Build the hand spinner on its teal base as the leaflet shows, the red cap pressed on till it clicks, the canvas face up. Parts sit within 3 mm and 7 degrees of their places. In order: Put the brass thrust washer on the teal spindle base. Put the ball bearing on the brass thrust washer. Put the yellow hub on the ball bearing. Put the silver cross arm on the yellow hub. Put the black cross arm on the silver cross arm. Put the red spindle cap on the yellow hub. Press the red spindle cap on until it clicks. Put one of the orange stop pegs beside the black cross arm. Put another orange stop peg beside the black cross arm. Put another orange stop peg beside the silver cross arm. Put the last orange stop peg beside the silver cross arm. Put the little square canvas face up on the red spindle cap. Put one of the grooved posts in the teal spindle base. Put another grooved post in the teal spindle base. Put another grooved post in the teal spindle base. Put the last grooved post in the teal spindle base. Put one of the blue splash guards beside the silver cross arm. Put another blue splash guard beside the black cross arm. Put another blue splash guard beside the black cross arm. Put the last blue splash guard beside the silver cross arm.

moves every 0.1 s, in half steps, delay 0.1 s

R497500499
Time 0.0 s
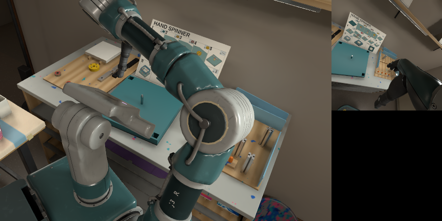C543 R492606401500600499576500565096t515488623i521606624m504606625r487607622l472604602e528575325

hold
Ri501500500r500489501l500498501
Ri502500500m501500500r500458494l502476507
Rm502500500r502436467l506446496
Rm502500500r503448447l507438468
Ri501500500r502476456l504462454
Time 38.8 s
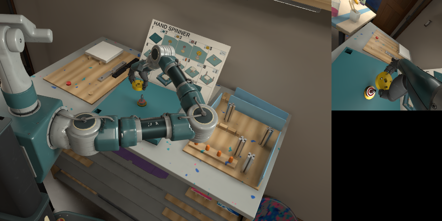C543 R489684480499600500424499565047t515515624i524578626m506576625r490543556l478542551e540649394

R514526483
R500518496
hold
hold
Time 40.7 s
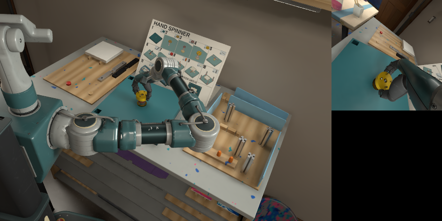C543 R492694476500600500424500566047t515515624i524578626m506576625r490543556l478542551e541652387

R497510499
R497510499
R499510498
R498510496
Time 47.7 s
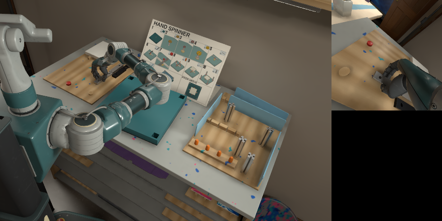C543 R437711522500600500414500552020t515529624i524564625m506564625r490542556l478542551e507659446

hold
Rt501507499m500496499r500501500
Rt500502500i500499500m500499500
Rt500499500i500501500m500501500r500499500
Ri500502500m500501500r500499500
Rt500498500i500502500m500502500
Rt500498500i500503500m500503500
Rt500496500i500503500m500504500
Rt500497500m500505500r500500502l500499501
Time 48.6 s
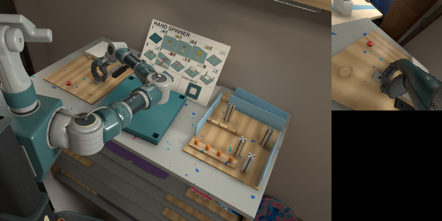C543 R437711522500600499414500552025t515527624i524567625m506566626r490542556l478542551e507659446

Ri500502500l500500503
Rt500499500r500499506l501498505
R498500501i500502500
R504498509r500499504
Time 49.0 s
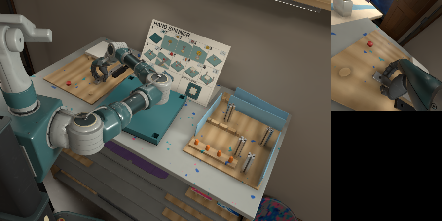C543 R437711522500600499414500552032t515524624i524570625m506571626r490541559l478541554e507659446

R513496520l500500501
R518500525500502500500i500500501r500500502l500500501
R515504524r500500502l500500502
R508504514t500499501r500500502e489500509
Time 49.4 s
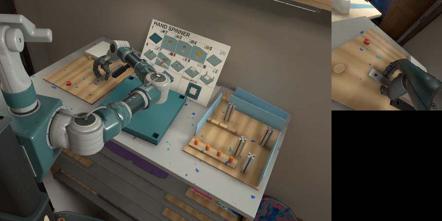C543 R440711526500600499415500552033t515523624i524571625m506571626r490540563l478540557e506659447

R502502504500500500500t500499500
R500502500
hold
Rt499502500i500496500m500497500r500500501l500499501
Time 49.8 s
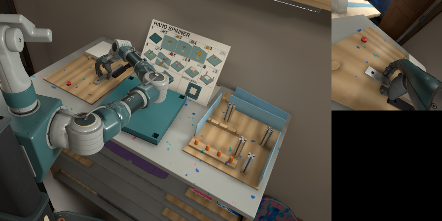C543 R441711528499600499415500552033t516523624i524571626m506571625r490540565l478540559e505659447

R499502498500500500500t500504501i500494500m500495500
Ri500494500m500495500
Rt500505500i500493500m500495500
Rt500506500i500494500m500495500
Rt500507500i500499500m500495500
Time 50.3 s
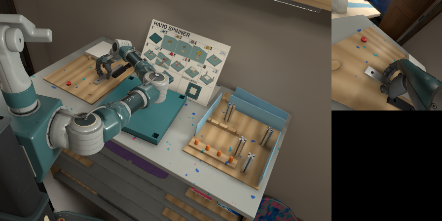C543 R441711528499600499415500552025t515525625i524565626m506566626r490540566l478539560e505659447

Rt500502499m500494499
Rt500508498i499494499m500497499
Rt501520494i498488497m500492496r500500498l501501498
Rt503531488i497483494m500487493r500500497
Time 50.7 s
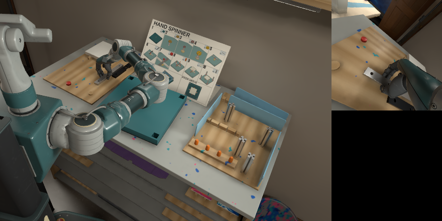C543 R441711528500600499415500552021t515526625i524563626m506562626r490540566l478539560e504659448

R497502497t503534486i497484493m499486493l501501497
R497492497i498483494r500500497
R498476496t503533487i498483494r500500497l501500498
R501452493500504500500l500500498
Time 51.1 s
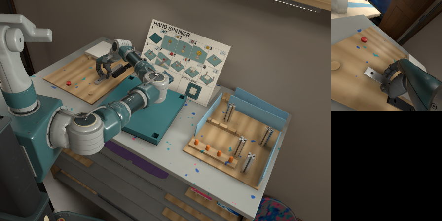C543 R441710528500600499415500552018t515529624i524561626m506562625r490540562l479540556e505659447

R507434486502510499500t504532487i496483493m500485493r500500497l500500498
R524428470502526499500
R538434453502540499500r500501497l500501498
R549444442502548499500e567446438
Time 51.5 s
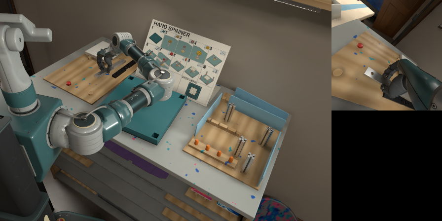C543 R445697524500600500422500563018t515528624i523561626m506562625r490540559l479540554e510653444

R548454440502550499500
R547462442501550497500r500501498l500501498
R547470442499550498500
R549474442499552498500
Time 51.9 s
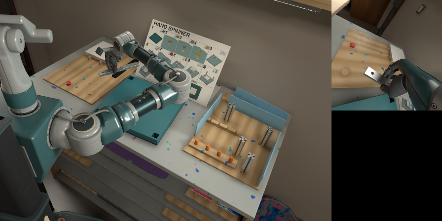C543 R456688512501600501450499586018t515528624i523561626m507562625r490541557l478541552e522643431

R548476440499552498500r499501499
R548478440498552496500
R549480442498550496500
R549486442498550496500e522486455
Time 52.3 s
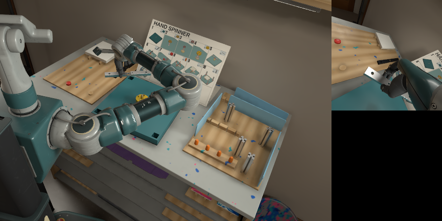C543 R465684501502600501480500598018t515528624i523561626m507562625r490542556l478542551e530639419

R549490442498552496500e516488462
R549496442497552497500e513492466
R547504442497550497500
R541516449497544497500
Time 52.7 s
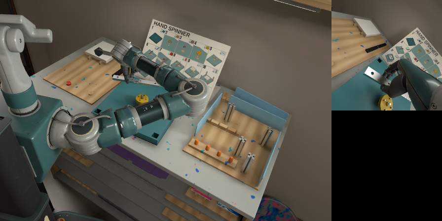C543 R477682487504600499522500598018t515528624i523561626m507562625r490542556l478542551e534637411

R534526459497536497500
R519530474497522497500
R508526488499510498500
R498516496
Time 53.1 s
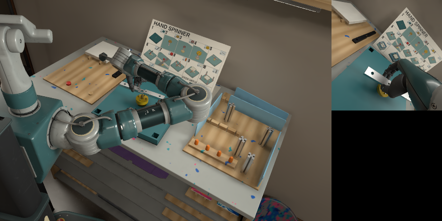C543 R484688480505600497543501590018t515528624i523561626m507562625r490542556l478542551e536639406

hold
hold
hold
R499498498500502500500
R500502500502504499500
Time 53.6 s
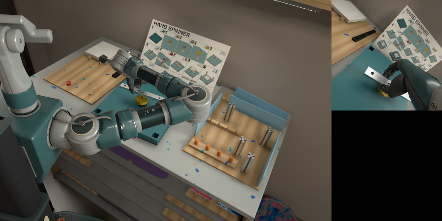C543 R484689480505600497543500590018t515528624i523561626m507562625r490542556l478542551e536640406

R500506500502504499500
R497508499
R497508499
R497508499
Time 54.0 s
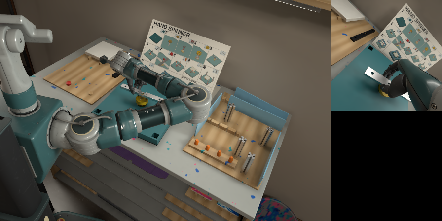C543 R484690480505600498545500589018t515528624i523561626m507562625r490542556l478542551e536641406

R497510499
R497510499t505532488r500501500
R497510497
R497508497
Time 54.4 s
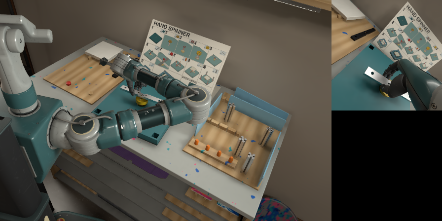C543 R484693480505600498545500589018t515528624i523561626m507562625r490542556l478542551e536642407

R499508498
R499508498500502500500
R497506499
hold
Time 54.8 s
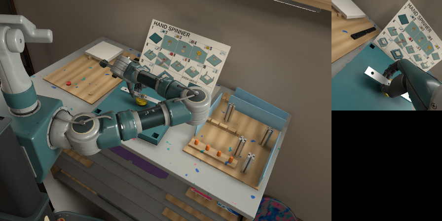C543 R484695480504600498545500589018t515528625i523561626m507562625r490543556l478542551e536643407

hold
hold
Rt502517495i499491497m499492497
Rt500499500i500499500m500499500
Ri500501500m500501500
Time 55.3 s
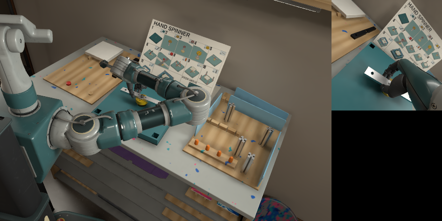C543 R484696480504600498546500589019t515528625i523561626m506562626r490543556l478542551e536643407

Rt500499500i500502500m500502500
Rt500499500i500502500
Rt500498500i500503500m500503500
Rt501493499i500509499m500508499r500498503l501498502
Rt500495499r500497504l501497503
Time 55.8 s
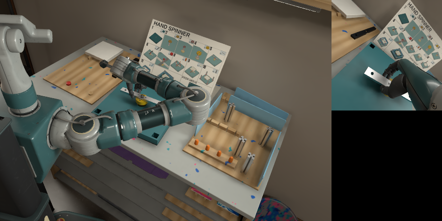C543 R484695480504600498546500589024t515525625i523564626m506565626r490543556l478542551e536643407

Rt500497500r500498506l500498505
Rm500502500r500500504l500499504
Rt500501500r500500503
Rr500500502l501500502
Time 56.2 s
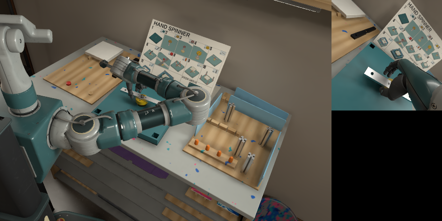C543 R484695480504600498546500589037t515520625i523572625m506572625r490540562l478539556e536643407

R497490497r500500502l501500502
R497478497r500500502
R493464510502492499500r500500502l500500502e500482496
R487454530502478499500
